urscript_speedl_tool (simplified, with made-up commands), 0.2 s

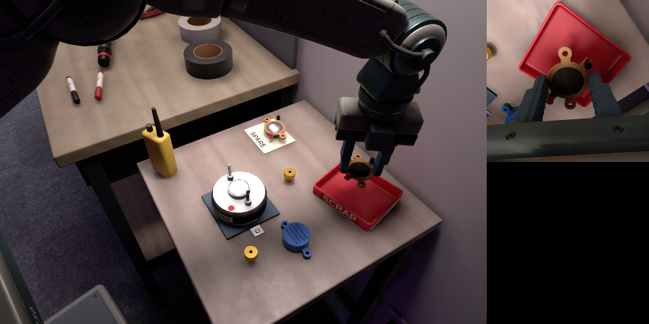R 184 428 393, -1 100 0, 99 1 -13, 44. Base. Camera 511, -2 73 69, 100 2 0

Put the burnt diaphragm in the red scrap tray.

speedl(in_tool([0.004, 0.020, 0.123, -0.01, 0.00, 0.02]), a=5)
rq_move(165)
set_base([0.000, 0.000, 0.00])
